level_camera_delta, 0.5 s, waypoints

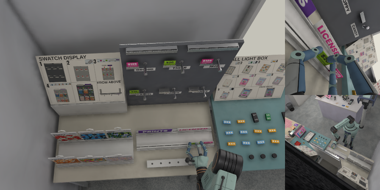R 312 1370 323, -6 18 98, 86 -49 14, 36, tips 0 -37 146, -6 -3 134, -29 17 146. Base. Camera 1425, 0 91 41, 100 0 0

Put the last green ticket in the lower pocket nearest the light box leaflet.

R500464502500500500485t500503500i500500500m504494499 B500500500
